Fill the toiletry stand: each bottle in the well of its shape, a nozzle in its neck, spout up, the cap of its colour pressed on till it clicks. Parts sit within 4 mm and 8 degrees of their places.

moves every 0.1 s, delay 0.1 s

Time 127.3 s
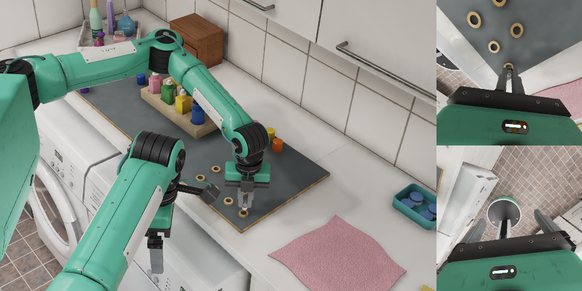C539 R477703422501600500497500400110e443663337 L524762513501600500600499496011e466691584

L490472530e484485525
L485477543
L483482550
L483484550
L483485550
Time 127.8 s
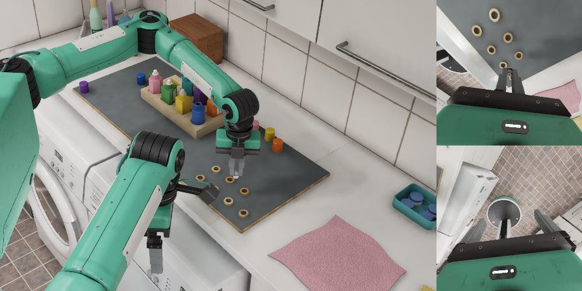C539 R477703422501600500497500400110e443663337 L517750533501600500600499496011e452685601

L483486550
L483486550
L483487550
L483488550e465497525
L483489551e466498522
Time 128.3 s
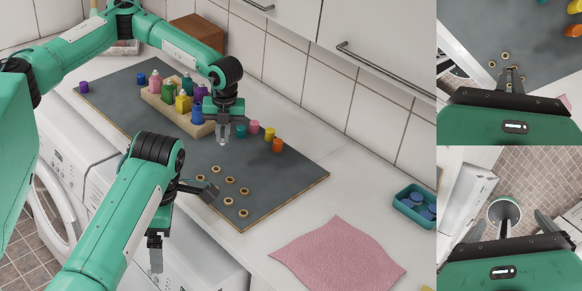C539 R477703422501600500497500400110e443663337 L508744557501600500600499496011e437685614

L483489551e464499521
L483489551
L483491550
L484491550
L484494547
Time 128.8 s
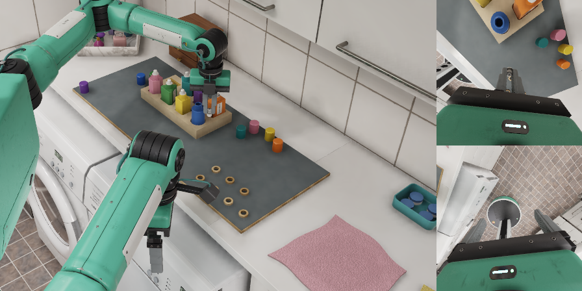C539 R477703422501600500497500400110e443663337 L498739586501600500600499496011e413686626

L485496543
L487499536
L490502528
L493506517
L496508508
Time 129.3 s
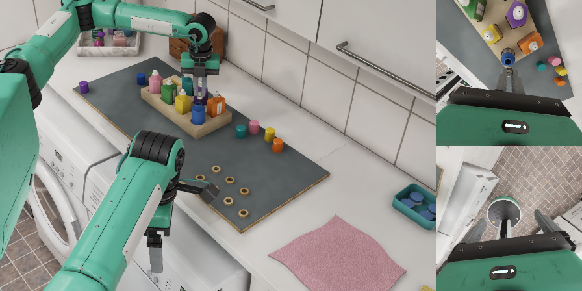C539 R477703422501600500497500400110e443663337 L492740603500600500600500496011e403688629

L498505502
hold
hold
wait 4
L499499498
hold
